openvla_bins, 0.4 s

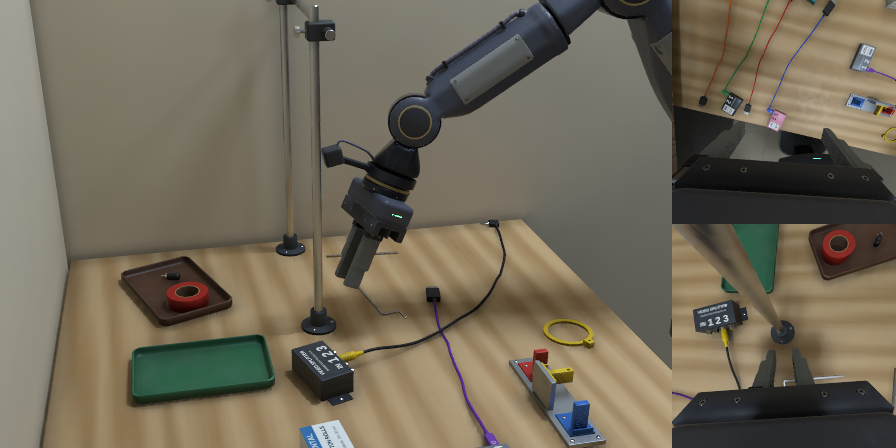R 18 68 1187, -37 91 20, -35 -33 88, 22. L 364 99 679, 1 91 41, -36 -38 85, 110. Base. Camera 614, -1 -91 -41

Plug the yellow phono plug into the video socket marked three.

135 155 72 143 116 103 52 128 128 128 128 128 128 255 128 128 128
